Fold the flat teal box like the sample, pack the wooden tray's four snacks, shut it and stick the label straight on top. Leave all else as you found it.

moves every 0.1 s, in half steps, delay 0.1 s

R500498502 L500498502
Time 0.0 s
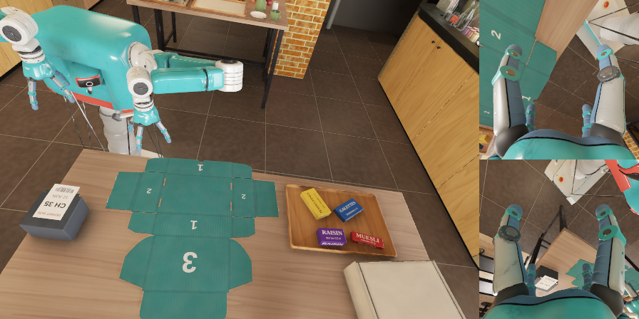C549 R359645427501600500596499474126t500427623i572500623m500572623r428500623e287603432 L439667411500600500403500526126t500573623i573500623m500427623r427500623e504618442

R500492502 L500492502
R500480502e502498496 L500480502e500488500
R500462502e504490496 L500464500e502476498
R502450502e506478498 L500450500e502468496
R502448502e506470500 L502446502e500466498
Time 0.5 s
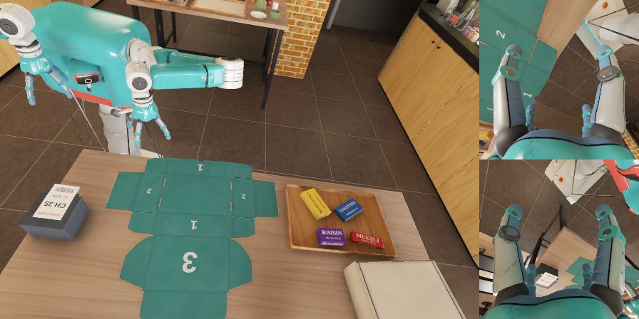C549 R359638427501600500596499474126t500427623i572500623m500572623r428500623e288601431 L439660411500600500403500526126t500573623i573500623m500427623r427500623e504613441

R500456500e502470500 L502454502e500468500
R500462500e502474500 L500462502e500472498
R500462502e502474500 L500464502e500472498
R500464502e502474500 L500464500e500470498
R500466502e502476500 L500466502e500472498
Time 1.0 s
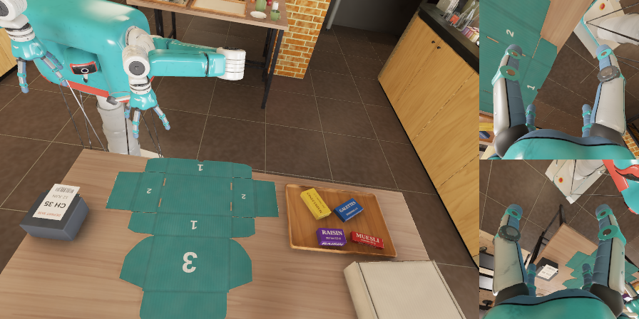C549 R359628427501600500596499474126t500427623i572500623m500572623r428500623e288594431 L439650411500600500403500526126t500573623i573500623m500427623r427500623e504606441

R500466500e502476498 L500466502e500474498
R500470500e502478498 L500470500e502472498
R500482502e500488498 L500482500e502480500
Re500500498 Le502494500
hold
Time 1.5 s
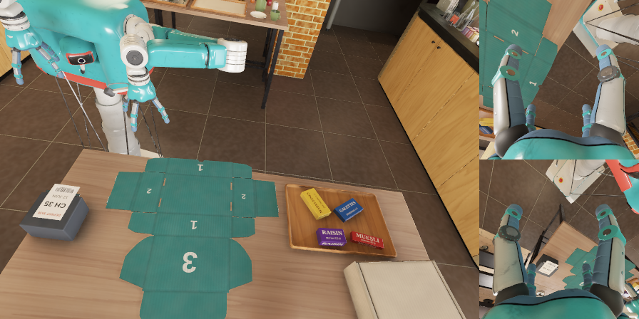C549 R359622427501600500596499474126t500427623i572500623m500572623r428500623e289588431 L439644411500600500403500526126t500573623i573500623m500427623r427500623e505599441

hold
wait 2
B500500498
B499500492
L500496502 B499500483
B499500474
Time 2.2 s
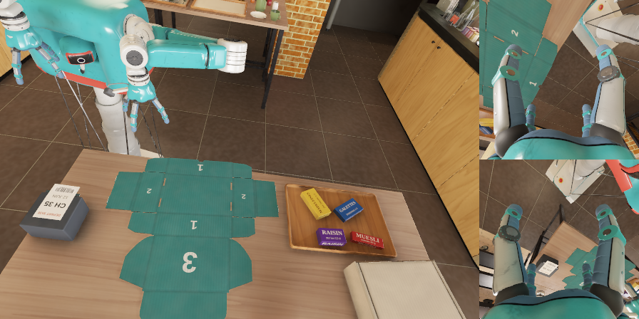C549 R358622427501600500596499473126t500427623i572500623m500572623r428500623e289589431 L439644410500600500404500526126t500573623i573500623m500427623r427500623e504599440

R500496502 B498499466
L500498500 B497498459
L498498498 B496497452
B496496445
B496495438
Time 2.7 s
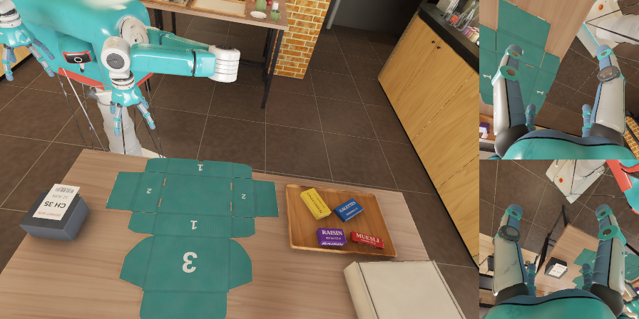C549 R350622430501600500591499460126t500427623i572500623m500572623r428500623e281589446 L427644402500600500408500540126t500573623i573500623m500427623r427500623e495600419

R498498500 B496493431
B495492425
B495490420
B496488415
R500498502 L498498500 B496487410
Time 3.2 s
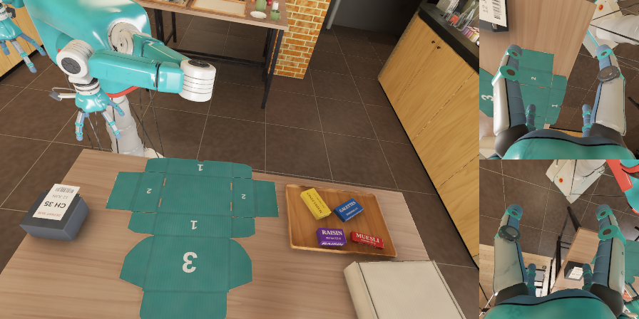C549 R338622437500600499581499441126t500427623i572500623m500572623r428500623e274589465 L408644393500600500419500558126t500573623i573500623m500427623r427500623e479600398

B496485408
B497483406
B497481408
B496479412
R500498500 B496477414
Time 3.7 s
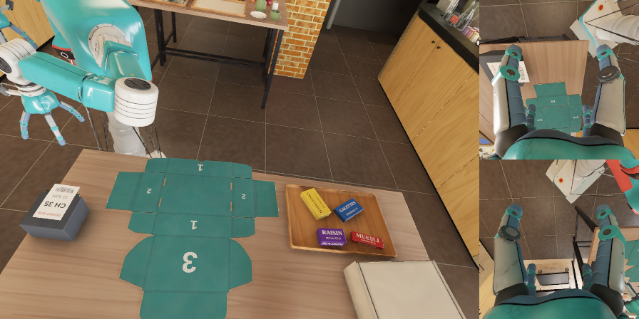C549 R323622450500600499559499419126t500427623i572500623m500572623r428500623e271589496 L375644387500600500440500580126t500573623i573500623m500427623r427500623e445600369

B496474415
B496472421
B495471425
B495468431
B495466437
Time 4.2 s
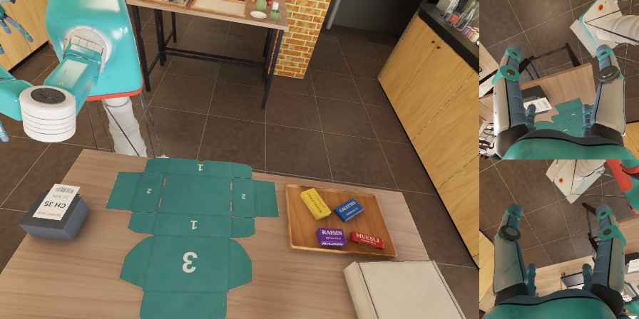C549 R312622465500600499533499406126t500427623i572500623m500572623r428500623e275589525 L344644390500600500466500594126t500573623i573500623m500427623r427500623e406600352

L500498502 B495464443
B495463449
B496461458
B496459468
B495458480
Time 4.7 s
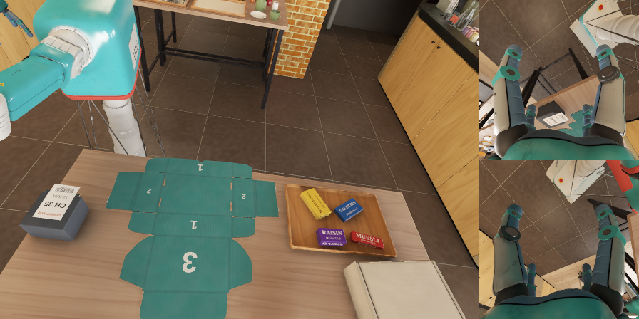C549 R307622478500600499513499401126t500427623i572500623m500572623r428500623e283589543 L322644397500600500487500599126t500573623i573500623m500427623r427500623e374600348

B495457485
B495457484
L502496502 B495456494
B490455501
L504498498 B481455503
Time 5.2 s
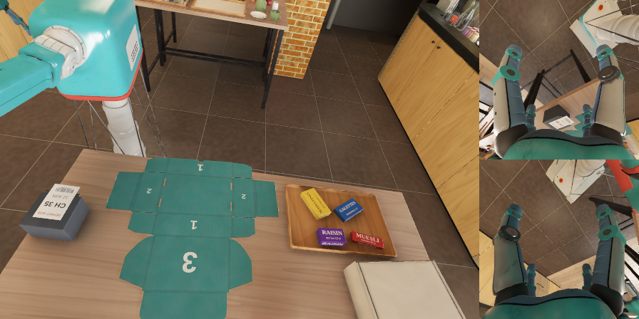C549 R305622481500600499508499400126t500427623i572500623m500572623r428500623e285589548 L317644399500600500492500600126t500573623i573500623m500427623r427500623e367600347

R514494498 B472458488
B464460484
B457461487
B451462489
B444463490
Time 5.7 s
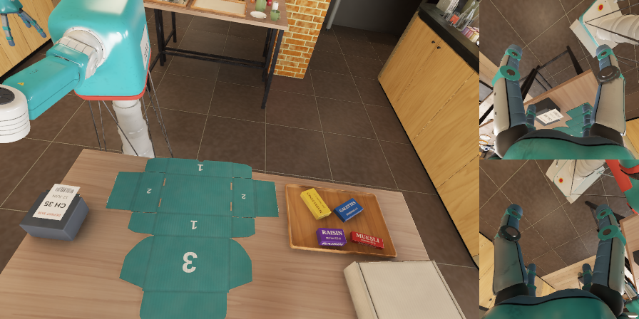C549 R322622479500600499514499401126t500427623i572500623m500572623r428500623e301589544 L339644399500600500485500599126t500573623i573500623m500427623r427500623e396599351

B438464491
B433466492
B429468494
B426469495
B424471495
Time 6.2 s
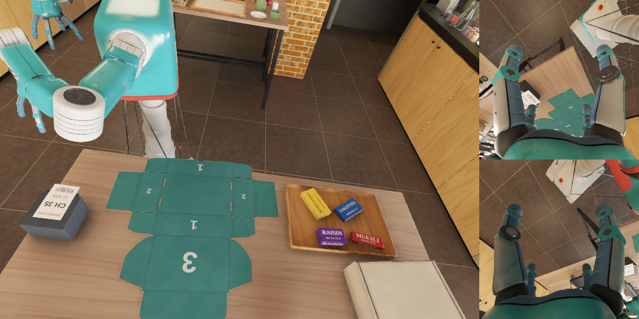C549 R352622481500600499519499402126t500427623i572500623m500572623r428500623e325589546 L373644402500600500481500598126t500573623i573500623m500427623r427500623e429599356

B423473495
B423475496
B423477496
B427479495
B430480494
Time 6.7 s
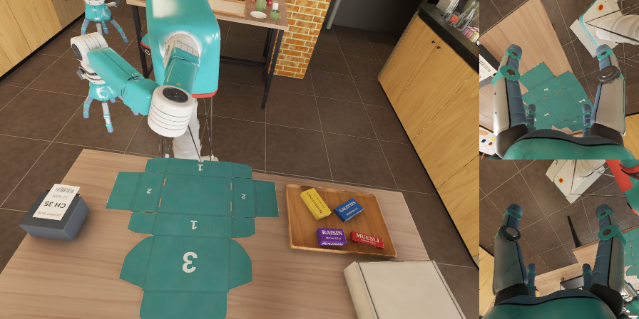C549 R396622487500600499525499403126t500427623i572500623m500572623r428500623e367589550 L421644409500600500474500597126t500573623i573500623m500427623r427500623e484599368

L498498498 B433482494
B438483493
B445484492
R502498498 B451486490
L498500498 B458487488
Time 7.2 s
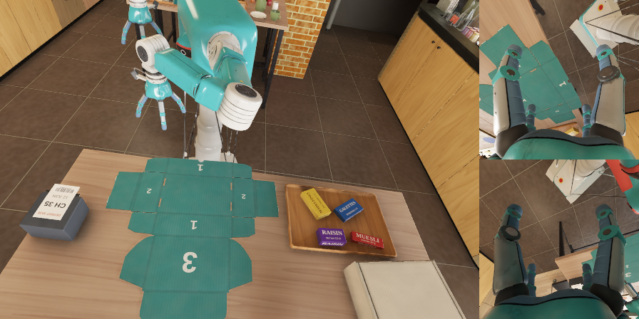C549 R424622492500600499530499405126t500427623i572500623m500572623r428500623e389589553 L453643416500600500470500595126t500573623i573500623m500427623r427500623e513599377

B466487486
B474488484
B483488482
B491488482
B496489491
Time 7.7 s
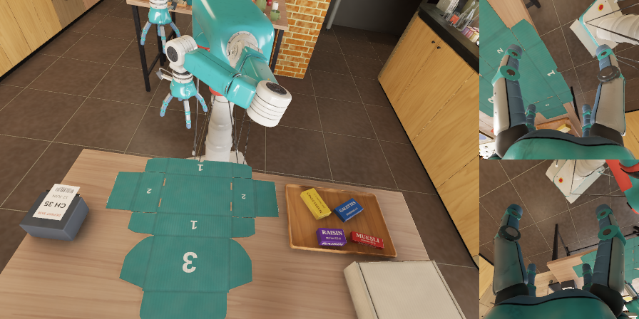C549 R438622496500600499531499405126t500427623i572500623m500572623r428500623e403589558 L468643420500600500469500595126t500573623i573500623m500427623r427500623e527599381

B498489506
B500488521
B501489535
B503489548
L502498498 B504490554
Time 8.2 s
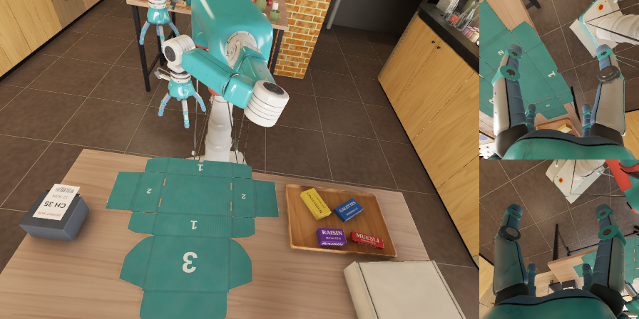C549 R437622495500600499533499406126t500427623i572500623m500572623r428500623e401589554 L469644419500600500467500594126t500573623i573500623m500427623r427500623e530599382

B505492562
B507493569
B508495572
B509497580
R502498498 L502498500 B510499586
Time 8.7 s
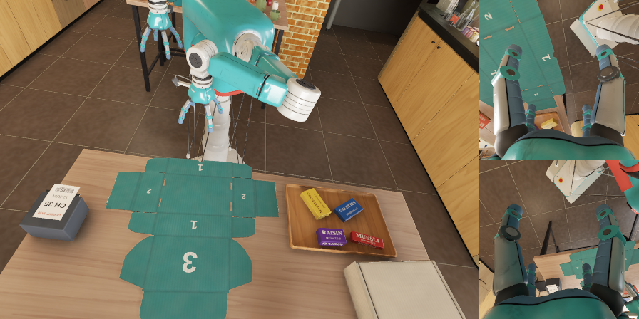C549 R441622481500600499552499415126t500427623i572500623m500572623r428500623e392589529 L488644414500600500447500585126t500573623i573500623m500427623r427500623e560599394

L504498502 B512502587
B513504586
B514507588
B515509587
B516512579
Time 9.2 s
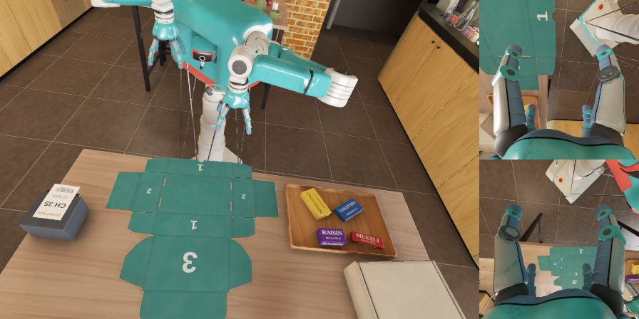C549 R452622464500600499577499436126t500427623i572500623m500572623r428500623e390589492 L518644416500600500423500563126t500573623i573500623m500427623r427500623e594598420

B516515568
B515516561
B513518558
L500496500 B512521554
B510523548
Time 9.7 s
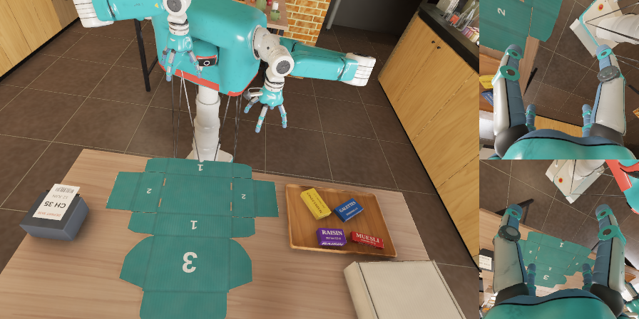C549 R464622450501600500592499461126t500427623i572500623m500572623r428500623e396589462 L542644423500600500408500539126t500573623i573500623m500427623r427500623e611598444

R500498498 B509525545
R500498500 B508526539
B507528533
B505530526
B504531520
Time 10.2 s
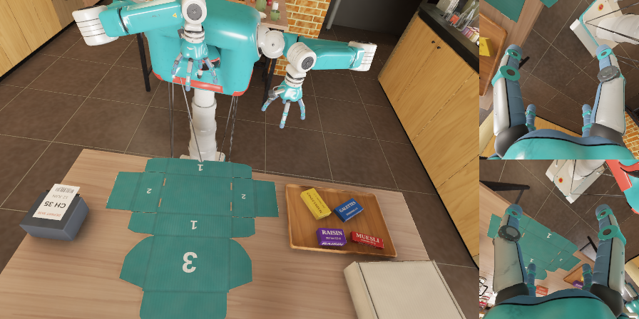C549 R477622440501600500599499483126t500427623i572500623m500572623r428500623e407589437 L559643432500600500401500516126t500573623i573500623m500427623r427500623e620599469

B502533511
B500534504
L498498500 B499535502
B498535504
hold
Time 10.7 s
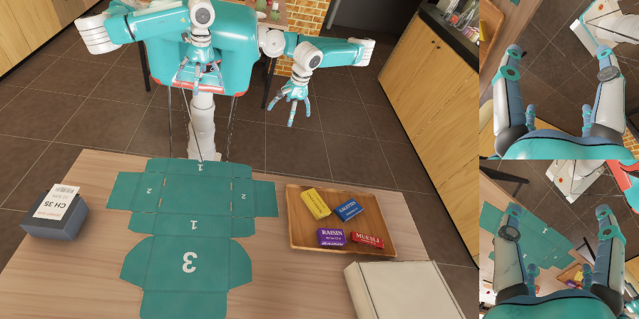C549 R481622437501600500600499491126t500427623i572500623m500572623r428500623e412589429 L563644435500600500400500509126t500573623i573500623m500427623r427500623e622599475

hold
hold
hold
hold
hold
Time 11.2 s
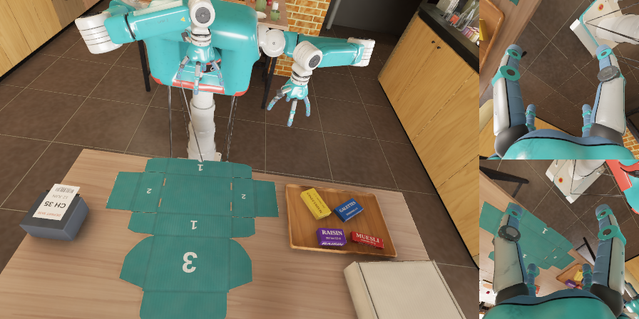C549 R481622437501600500600499491126t500427623i572500623m500572623r428500623e412589429 L563644435500600500400500509126t500573623i573500623m500427623r427500623e622599477

hold
hold
hold
R503524462500510490500t500505500i495500500m500495500r505500500e474502498 L468514488496498500500t500498501i499500501m500501501r501500501e489552450 B500500500
R505550424500518480500t500509500i491500500m500491500r509500500e456522495 L436528475492498500500t500494502i491500503m500509503r509500503e474588400
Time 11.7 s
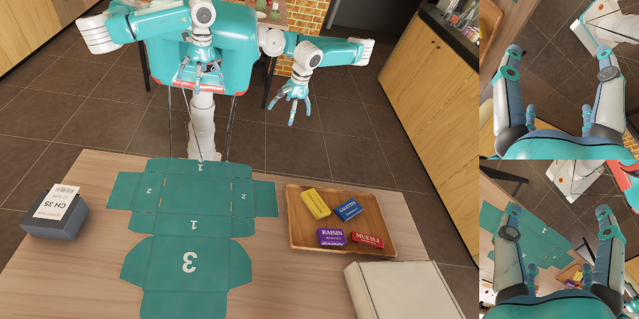C549 R482622438501600500600499492126t500427623i572500623m500572623r428500623e412589429 L564644436500600500400500508126t500573623i573500623m500427623r427500623e622599478

R505562404498522476500t500512500i489500500m500489500r511500500 L417532463490498500500t500497500i497500500m500503500r503500500e458568393
R505560404498522474500t500510500i489500500m500489500r511500500 L417532465492496502500t500497499i496500499m500504499r504500499e453544407
R507558412498522474500t500508500i489500500m500489500r511500500 L422532473490496502500t500498498e447532417
R507558412498522476500t500506500i489500500m500489500r511500500 L424532473490496500500t500494499i495500499m500505499r505500499e443530421
R507560408498522476500t500505500i489500500m500489500r511500500 L420534469490498502500t500496500i496500500m500504500r504500500e437534427
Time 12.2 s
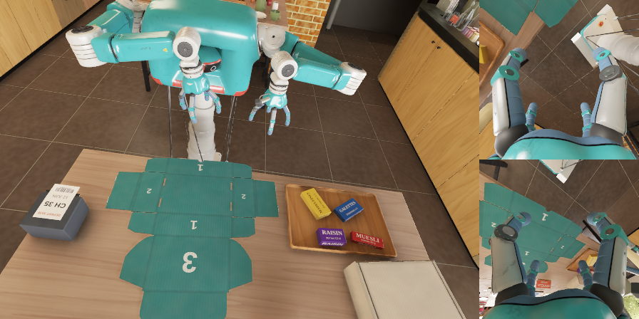C549 R484637414522598497594478473103t500441624i558500624m500558624r442500624e402600427 L544653427500600492400501505122t500568623i567500624m500433624r433500624e612615452

R507562408498522474500t500505500i489500500m500489500r511500500 L419534467492498502500t500493500i495500500m500505500r505500500e437520433
R509560408498522474500t500506500i489500500m500489500r511500500 L422532469490496502500t500497500i496500500m500504500r504500500e431518439
R507558412498522476500t500508500i489500500m500489500r511500500 L424532471490496500500t500494500i492500500m500508500r508500500
R509558412498522476500t500508500i488500500m500488500r512500500 L422534471490498502500t500493500i496500500m500504500r504500500
R509560410498522476500t500509500i488500500m500488500r512500500 L422532469490498502500t500491500i492500500m500508500r507500500e429512457
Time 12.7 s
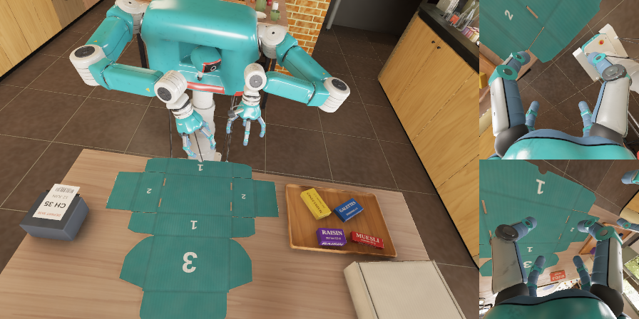C549 R486656386543589488577456454076t500452624i541500624m500541624r459500624e401618428 L520663417500599483400501502104t500559623i559500623m500441623r441500623e589624431

R509560408498522474500t500508499i487500499m500487499r513500499 L422532469490498500500i496500500m500504500e427502459
R509556410498522474500t500511499i487500499m500487499r513500499 L424532469492496500500t500494500i492500500m500508500r508500500e429514467
R509554416498522478500t500512500i487500500m500487500r513500500 L428530473492496502500t500495500i496500500m500504500r504500500
R509548424496520480500t500512500i488500500m500488500r512500500 L434526475492498502500t500501500i496500500m500505500r505500500
R507534446498514484500t500512500i488500500m500488500r512500500 L450518483492500502500t500501500i496500500m500504500r504500500
